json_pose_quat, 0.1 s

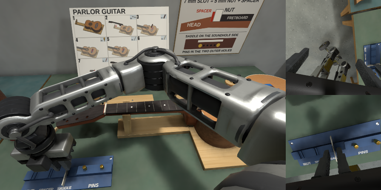R 366 71 877, 0 -1 -100, -43 -90 1, 16. L 269 328 1033, 0 -1 -100, 65 -76 0, 110. Base. Head -30 41. Camera 113 -42 1280, 65 -38 -66, -50 -87 0
{"right": {"position": [0.366, 0.071, 0.877], "rotation": [0.003, 0.975, -0.220, 0.000], "gripper": 0.016}, "left": {"position": [0.269, 0.328, 1.033], "rotation": [0.003, 0.939, 0.345, -0.001], "gripper": 0.110}, "base": [0.000, 0.000, 0.000], "head": [-0.524, 0.716]}

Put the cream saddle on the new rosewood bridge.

{"right": {"position": [0.367, 0.070, 0.874], "rotation": [0.003, 0.975, -0.220, -0.001]}}
